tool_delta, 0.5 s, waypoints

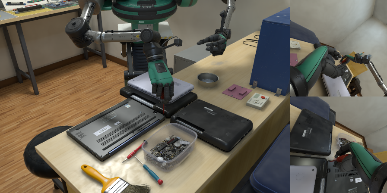R 56 487 800, -5 100 5, 37 7 -93, 9, tips 16 33 124, 24 58 125, 6 58 124, -10 43 56, -22 42 51. L 239 377 1042, -89 2 -46, -46 3 89, 42, tips 15 -18 124, 23 -75 126, 6 -75 125, -10 -40 66, -21 -39 60. Base. Camera 584, -1 51 86, 100 2 0

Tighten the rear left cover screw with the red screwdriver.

R500498502503506597491t501515495i499495498m500490495r500500500l500500500 L500499500500500500501t500500500i500500500m500500500r500500500l500500500
